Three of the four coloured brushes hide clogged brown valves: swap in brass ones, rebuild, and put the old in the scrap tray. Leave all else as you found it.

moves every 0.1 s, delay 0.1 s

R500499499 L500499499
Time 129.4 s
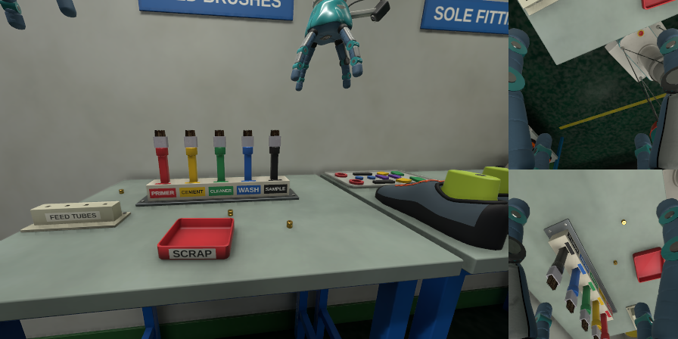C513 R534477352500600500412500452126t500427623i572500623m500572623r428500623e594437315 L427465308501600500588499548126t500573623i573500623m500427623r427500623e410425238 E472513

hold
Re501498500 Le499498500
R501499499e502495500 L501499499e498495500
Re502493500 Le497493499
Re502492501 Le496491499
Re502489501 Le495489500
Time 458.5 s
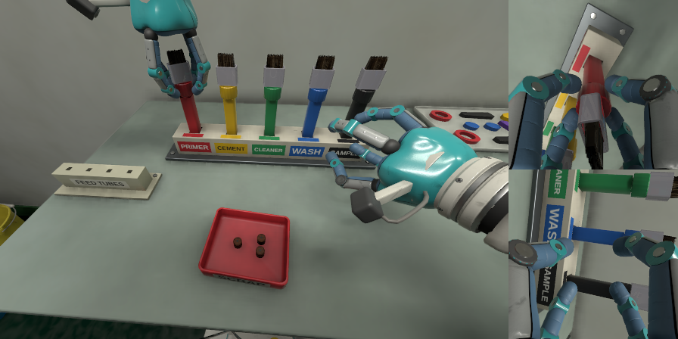C546 R533540304461525588557432545049t500468623i532500623m500531623r469500624e621519231 L470533330500600500408500538031t500522623i522500623m500477623r478500623e403461310 E512546

L500498499500526500500t500496500i496500500m500504500r505500500
L500499499500545500500t500495500i495500500m500504500r499500500
L500499499500553500500t500494498i492500497m500508497r508500497
L500499499499556500500t500483490i475500485m500524486r526500484e501497500
L500499500499555500500t500477485i469500478m500532478r533500477
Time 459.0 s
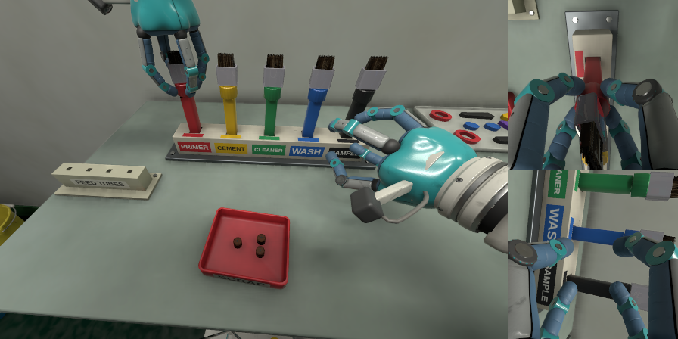C546 R533540304461525588557432545049t500468623i532500623m500531623r469500624e621519231 L470532330500600500444500583024t500518624i519500624m500480623r480500623e403461310 E512546

L500499500500555500500t500478486i470500479m500530479
L500498499500556500500t500479487i471500480m500530480r531500479
L499498499500556500500
L500498499500557500500
L500499499500555500500
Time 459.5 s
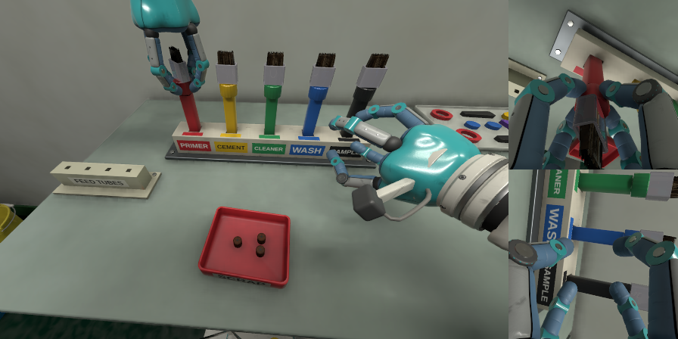C546 R533539304461525588557432545049t500468623i532500623m500531623r469500624e621519231 L470532330500600500543500590021t500516622i517500622m500482622r483500622e403461310 E512546

L500499499500556501500e500497500
L500499499500556501500
L500498499499556500500
L499499499499555500500
L499499500500556500500
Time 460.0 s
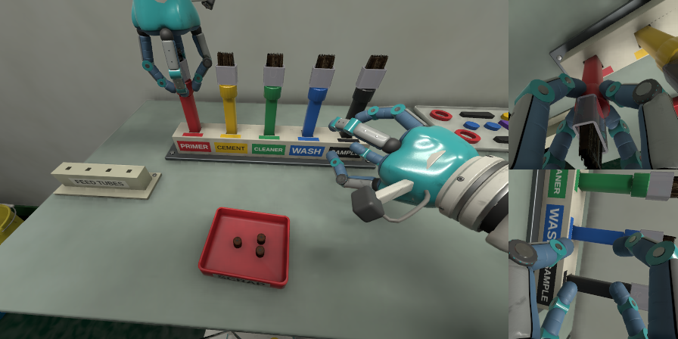C546 R533540304461525588557432545049t500468623i532500623m500531623r469500624e621519231 L470532330500600500600500509021t500516622i517500622m500482622r483500622e403461310 E512546

L500498499500557500500
L500498499499556501500
L500499500500555501500e500498500
L500499500500556500500
L500498499499556500500
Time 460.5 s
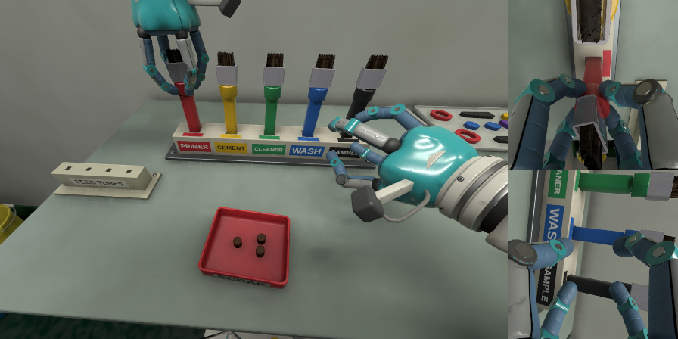C546 R533540304461525588557432545049t500468623i532500623m500531623r469500624e621519231 L470533330500600500558500418021t500516622i517500622m500482622r483500622e403461310 E512546

L500498499499556500500
L500499499500556500500
L500499499500556500500
L500498499500554501500e500498500
L500498500500551501500
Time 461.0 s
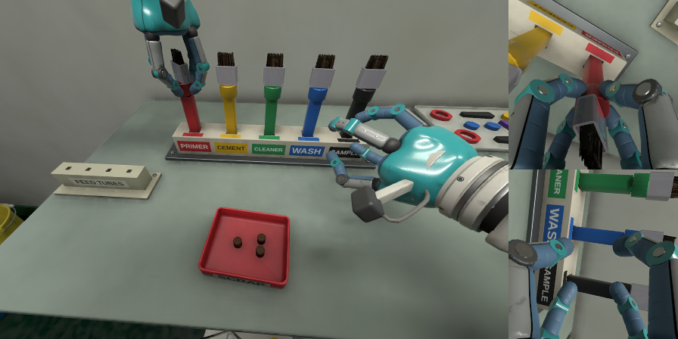C546 R533540304461525588557432545049t500468623i532500623m500531623r469500624e621519231 L470533330500600500458500409021t500516622i517500622m500482622r483500622e403462310 E512546

L500499500500546500500
L500499499499528500500
L500499499500511500500
L500498499
hold
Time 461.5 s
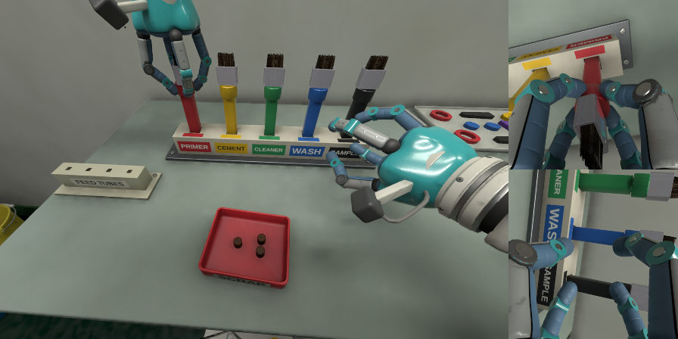C546 R533540304461526588557432545049t500468623i532500623m500531623r469500624e621519231 L470533330500600500412500452021t500516622i517500622m500482622r483500622e403462310 E512546

hold
Lt500484491i477499487m499523487r524499486
Lt500494497i492500496m500509496r509500496
Lt500501500i501500500m500499500r499500500
Lt500502500i502500500m500498500r498500500
Lt500503500i503500500m500497500r497500500
Lt500504500i503500500m500497500r497500500
Lt500505500i504500500m500496500r496500500
Lm500497500
